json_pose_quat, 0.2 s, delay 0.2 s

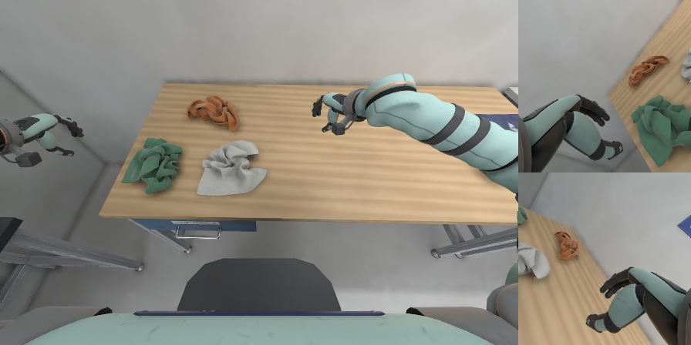R 508 -169 1049, 20 9 -98, 92 32 22, 40, tips 12 13 104, 18 66 105, 3 66 105. L 413 449 1065, 22 8 -97, -98 3 -22, 38, tips 13 -14 104, 18 -64 105, 4 -65 106. Base. Head 0 53. Camera 104 1 1410, 54 0 -84, 0 -100 0
{"right": {"position": [0.508, -0.169, 1.049], "rotation": [0.059, 0.573, 0.812, 0.095], "gripper": 0.040, "thumb": [0.012, 0.013, 0.104], "index": [0.018, 0.066, 0.105], "middle": [0.003, 0.066, 0.105]}, "left": {"position": [0.413, 0.449, 1.065], "rotation": [0.108, -0.696, 0.708, -0.049], "gripper": 0.038, "thumb": [0.013, -0.014, 0.104], "index": [0.018, -0.064, 0.105], "middle": [0.004, -0.065, 0.106]}, "base": [0.000, 0.000, 0.000], "head": [0.000, 0.920]}

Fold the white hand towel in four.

{"right": {"position": [0.502, -0.143, 1.015], "rotation": [0.054, 0.497, 0.863, 0.066], "thumb": [0.013, 0.013, 0.104]}, "left": {"position": [0.417, 0.385, 1.026], "rotation": [0.086, -0.669, 0.736, -0.048], "middle": [0.004, -0.065, 0.105]}}
